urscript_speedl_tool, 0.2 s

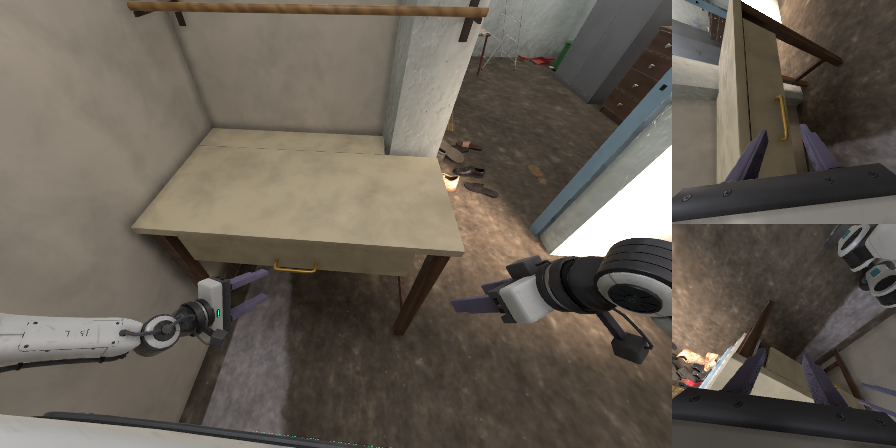R 272 466 218, -16 93 34, -91 0 -41, 68. L -199 619 324, 48 56 68, -6 79 -61, 60. Base. Head 6 49. Camera 1354, 0 75 66, 100 0 0

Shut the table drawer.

speedl(in_tool([0.000, 0.000, 0.000, 0.00, 0.00, 0.00]), a=5) # right
rq_move(120) # right
speedl(in_tool([-0.002, 0.001, -0.012, 0.00, 0.00, 0.00]), a=5) # left
rq_move(136) # left
set_base([0.000, 0.000, 0.00])
set_head([0.00, 0.00])
